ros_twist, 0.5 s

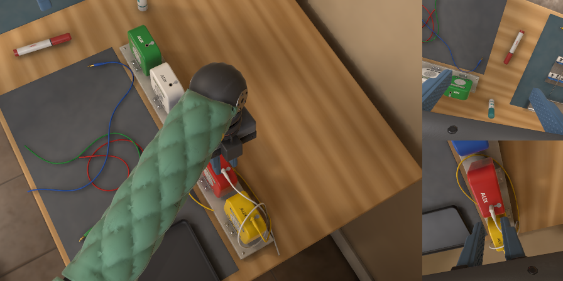R 989 -409 153, -2 -26 -97, 99 -11 0, 24. L 853 30 300, 0 0 -100, 0 100 0, 110. Camera 764 -611 1004, 25 28 -93, 83 -56 6

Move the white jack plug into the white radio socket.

right_twist: {linear: {x: 0.001, y: 0.005, z: -0.005}, angular: {x: 0.00, y: 0.00, z: 0.00}}
right_gripper: {position: 0.024}
left_twist: {linear: {x: 0.000, y: 0.001, z: -0.001}, angular: {x: 0.00, y: 0.00, z: 0.00}}
left_gripper: {position: 0.110}
